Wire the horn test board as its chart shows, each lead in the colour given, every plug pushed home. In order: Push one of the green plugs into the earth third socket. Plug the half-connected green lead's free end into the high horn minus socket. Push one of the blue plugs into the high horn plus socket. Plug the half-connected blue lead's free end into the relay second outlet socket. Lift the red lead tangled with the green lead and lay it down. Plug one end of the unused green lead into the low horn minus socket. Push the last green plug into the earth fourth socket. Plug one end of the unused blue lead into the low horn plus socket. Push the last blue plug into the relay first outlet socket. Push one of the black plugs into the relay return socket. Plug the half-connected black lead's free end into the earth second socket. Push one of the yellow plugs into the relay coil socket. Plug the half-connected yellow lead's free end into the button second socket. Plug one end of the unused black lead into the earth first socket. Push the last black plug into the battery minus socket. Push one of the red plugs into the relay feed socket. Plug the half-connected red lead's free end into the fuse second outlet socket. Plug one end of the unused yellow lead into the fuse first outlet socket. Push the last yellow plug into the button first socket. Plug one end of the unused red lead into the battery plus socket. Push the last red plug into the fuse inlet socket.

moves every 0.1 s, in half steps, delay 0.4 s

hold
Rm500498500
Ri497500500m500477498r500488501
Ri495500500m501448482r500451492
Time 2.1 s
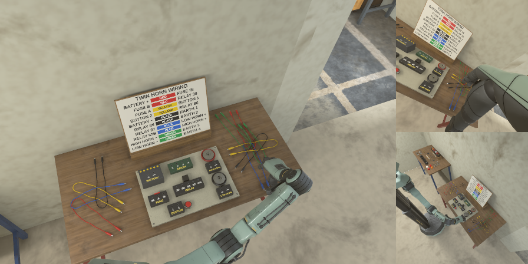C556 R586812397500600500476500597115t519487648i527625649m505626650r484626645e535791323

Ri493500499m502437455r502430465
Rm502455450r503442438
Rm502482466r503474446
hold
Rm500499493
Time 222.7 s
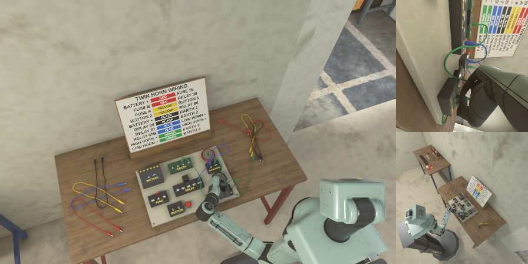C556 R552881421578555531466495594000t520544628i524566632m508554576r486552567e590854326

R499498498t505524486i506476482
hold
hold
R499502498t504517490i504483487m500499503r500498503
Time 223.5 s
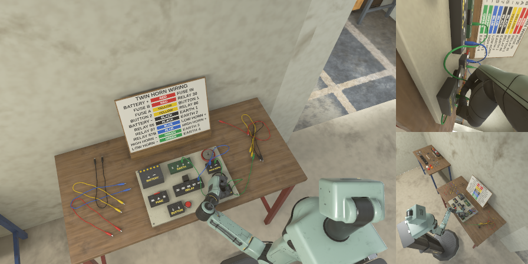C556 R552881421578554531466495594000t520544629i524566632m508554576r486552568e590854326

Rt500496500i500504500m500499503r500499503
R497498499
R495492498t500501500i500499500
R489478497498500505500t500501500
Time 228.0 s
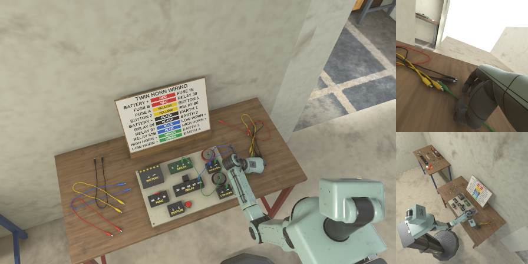C556 R593894455513596526599485503011t523535628i524578630m508552589r486548580e583849354

R546502485500492500500
R546502485499492498500t499500501
R545502483499490498500
R543502478502490499500
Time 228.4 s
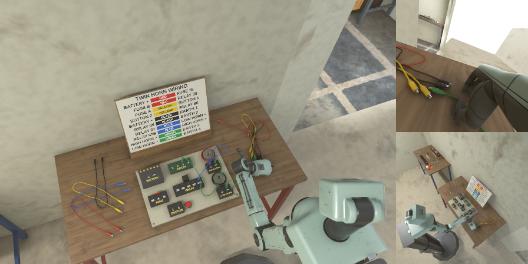C556 R603894452511596527598486510011t523535628i524578630m508552589r486548580e588851346

R536502470502492499500
R531502464499492498500
R524502460499492498500t499499500
R522500459500492500500
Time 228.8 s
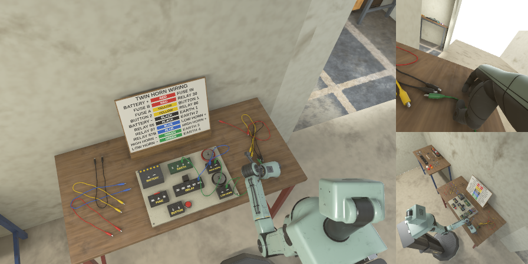C556 R613894448509596528598486517011t523535629i524578630m508552589r486548580e592853338

R517494464500494500500
R513484473502494499500
R505476488503496501500
R498472505503498505500
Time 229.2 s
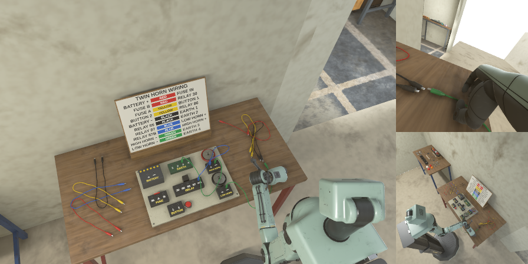C556 R619894440507596528596486523012t522535629i524578630m508552589r486548580e593854327

R489472526506498511500
R483476541509498513500
R480480549511500517500
R478486550511500517500
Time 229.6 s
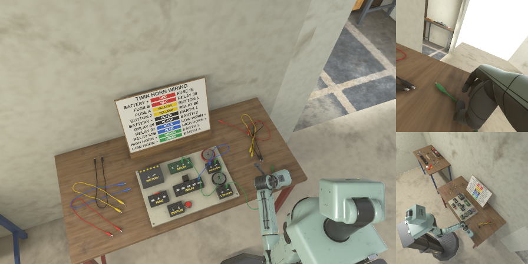C556 R620890437505595530596487526012t522534629i524578630m508552589r486548580e594854323

R483492536507500514500
R490496523505500509500
R495496512505500504500
R499498503
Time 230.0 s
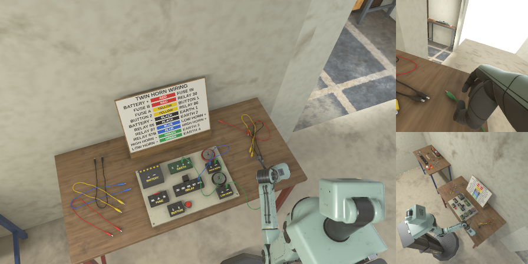C556 R615885447493593537597497526012t522534629i524578630m508552589r486548580e594854330

hold
hold
hold
hold
